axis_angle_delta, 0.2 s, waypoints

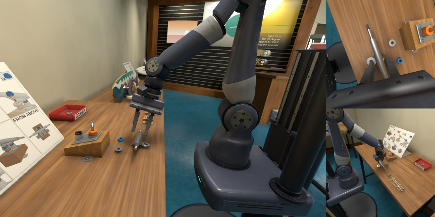R 392 12 62, 22 25 -94, 98 0 22, 34. Base. Camera 319 515 323, -1 -95 -33, -100 -2 7

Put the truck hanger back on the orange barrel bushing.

position: 0.0 0.0 -0.3; rotation: -0.88 0.33 0.35 0.4
base: 0.0 0.0 0.0
